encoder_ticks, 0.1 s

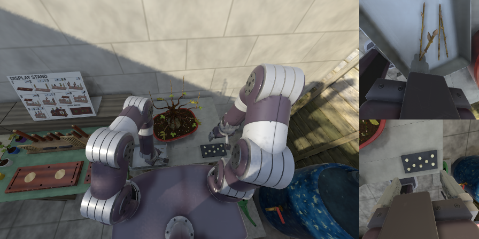R joints 21 2 45 122 -5 3 -15, 303 -283 209, 13 -5 -99, -1 -100 5, 94. L joints -21 47 44 110 0 -31 72, 292 99 35, 16 -6 -99, 77 -62 16, 2. Torso joints 806. Base. Camera 12 -12 890, 55 -8 -83, -15 -99 0
2286,2071,2561,3441,1989,2078,1876,94,1809,2581,2550,3299,2046,1699,2873,2,806,0,0,2048

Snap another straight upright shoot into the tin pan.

2287,2071,2561,3442,1989,2077,1875,94,1811,2606,2555,3277,2045,1693,2869,26,806,0,0,2048
